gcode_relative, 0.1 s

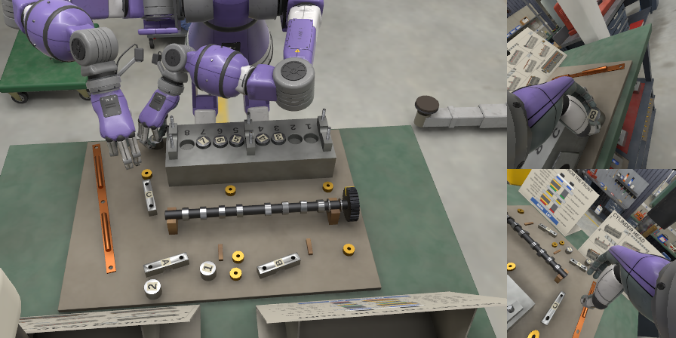R 520 -236 215, 0 0 -100, 97 25 0, 44, tips 15 18 124, 24 76 125, 7 76 125, -10 40 66. L 311 -211 42, 0 0 -100, -76 65 0, 29, tips 15 -26 123, 23 -70 125, 6 -70 124, -10 -40 65. Base. Camera 1260 -48 1001, -65 6 -76, 8 100 1

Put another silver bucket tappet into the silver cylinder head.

T2 G91 G1 X0.0 Y0.0 Z0.0 A0.0 B0.0 C0.0 S12.4
T2 M100 (index) -0.3 0.3 -1.3
T2 M100 (ring) 0.0 -0.1 -1.2
